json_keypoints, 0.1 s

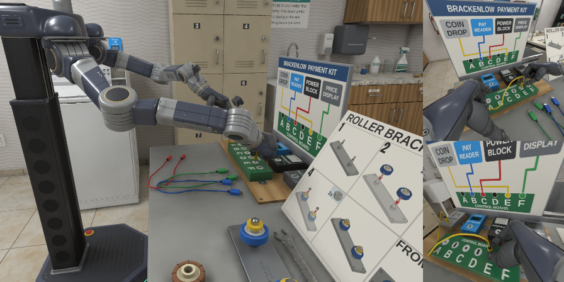R 646 -371 78, 0 66 -75, 100 0 0, 0, tips 14 37 125, 16 58 127, 7 45 64, -10 43 57, -22 41 51. L 565 -193 140, -5 -57 -82, -100 9 0, 72, tips 15 12 123, 15 -106 124, 6 -44 75, -10 -40 66, -21 -39 60. Base. Camera 338 -1152 426, 18 92 -35, 98 -20 0
{"right": {"points": [646.4, -449.6, 168.5, 636.0, -370.8, 78.0, 656.0, -370.8, 78.0], "thumb": [14.0, 36.9, 124.6], "index": [15.6, 58.0, 126.9], "middle": [6.6, 44.8, 63.9], "ring": [-10.1, 43.0, 56.5], "little": [-21.7, 41.4, 51.5]}, "left": {"points": [571.0, -124.4, 238.3, 519.0, -188.4, 139.8, 610.6, -196.6, 139.7], "thumb": [15.1, 12.3, 123.0], "index": [15.4, -105.5, 123.8], "middle": [6.0, -43.8, 74.6], "ring": [-9.8, -39.9, 66.1], "little": [-21.5, -39.0, 59.9]}, "base": [0.0, 0.0, 0.000]}

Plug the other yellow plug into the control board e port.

{"right": {"points": [646.4, -451.3, 163.5, 635.2, -371.5, 74.0, 655.2, -371.4, 73.8], "thumb": [17.0, 62.9, 113.6], "index": [20.6, 32.0, 115.9], "middle": [6.6, 44.7, 62.8], "ring": [-10.1, 43.3, 56.0], "little": [-21.3, 41.5, 51.7]}, "left": {"points": [571.0, -124.5, 238.3, 519.2, -188.5, 139.8, 610.5, -196.7, 139.7], "thumb": [15.0, 11.9, 123.1], "index": [15.6, -105.6, 124.2], "middle": [5.9, -43.1, 75.4], "ring": [-9.8, -39.9, 65.9], "little": [-21.3, -39.0, 59.9]}, "base": [0.0, -0.1, 0.000]}
